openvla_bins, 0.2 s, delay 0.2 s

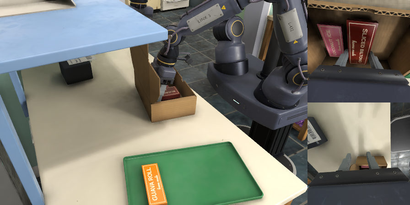R -70 -264 1032, -9 88 47, 96 -6 28, 44. L 8 -33 928, -26 83 50, 28 56 -78, 56. Base. Camera 542, -1 -82 -58

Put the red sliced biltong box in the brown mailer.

128 128 128 128 128 128 102 129 128 128 128 128 128 165 128 128 128
